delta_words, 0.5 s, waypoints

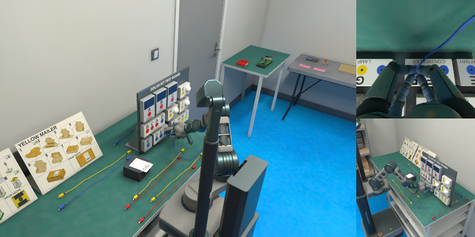R -10 1130 1607, -68 56 47, -73 -59 -36, 13, tips 0 -16 157, 14 0 161, 0 16 158, -16 0 158. Base. Camera 1214, 2 53 85, 100 -4 0

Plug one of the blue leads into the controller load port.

R right 3 up 1 near 1 tipaway 0 open 18t500490497i508500500m500508499r492500499 B500500499
